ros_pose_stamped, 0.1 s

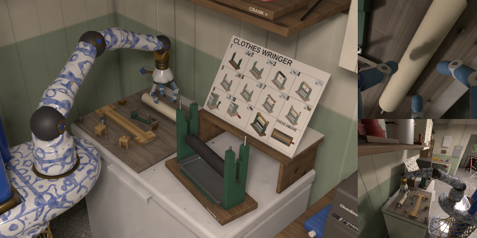R 649 124 83, 1 0 -100, 100 -1 1, 62, tips 0 -39 147, 34 20 146, -34 20 147. Base. Camera -438 -1190 1121, 55 62 -56, 74 -67 -1
pose: {position: {x: 0.6488, y: 0.1239, z: 0.0826}, orientation: {x: 0.709, y: 0.705, z: 0.004, w: 0.002}}
gripper: {position: 0.0622}
thumb: {thumb_x: 0.0000, thumb_y: -0.0390, thumb_z: 0.1466}
index: {index_x: 0.0338, index_y: 0.0199, index_z: 0.1464}
middle: {middle_x: -0.0338, middle_y: 0.0196, middle_z: 0.1467}
base: {forward: 0.0000, left: 0.0000, turn_left: 0.000}

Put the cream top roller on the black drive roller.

pose: {position: {x: 0.6489, y: 0.1239, z: 0.0784}, orientation: {x: 0.709, y: 0.705, z: 0.004, w: 0.002}}
gripper: {position: 0.0632}
thumb: {thumb_x: 0.0000, thumb_y: -0.0397, thumb_z: 0.1470}
index: {index_x: 0.0354, index_y: 0.0205, index_z: 0.1464}
middle: {middle_x: -0.0352, middle_y: 0.0200, middle_z: 0.1467}
